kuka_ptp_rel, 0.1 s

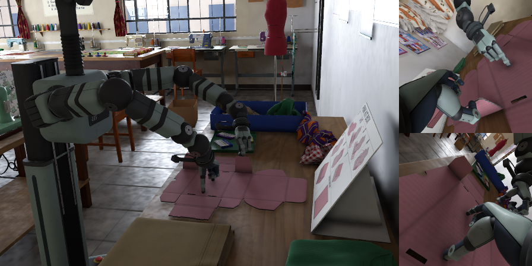R joints 108 16 37 81 2 -29 -90, 535 -34 11, 2 2 -100, 9 100 2, 61, tips 12 -12 102, 12 85 104, 5 37 63, -8 34 56. L joints 96 30 55 64 -1 -38 -91, 628 90 69, 13 -35 -93, -29 88 -37, 28, tips 14 -12 90, 13 -69 92, 5 -36 63, -9 -34 56. Torso joints 650. Base. Camera 870 -1231 577, -27 92 -29, 96 28 -4

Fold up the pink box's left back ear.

R: PTP_REL {A1 0.08, A2 0.05, A3 0.00, A4 0.11, A5 0.01, A6 0.04, A7 0.00}
R: GRIP(45.8)
L: PTP_REL {A1 -0.47, A2 -2.08, A3 1.22, A4 -0.85, A5 3.51, A6 1.16, A7 -0.87}
L: GRIP(28.2)
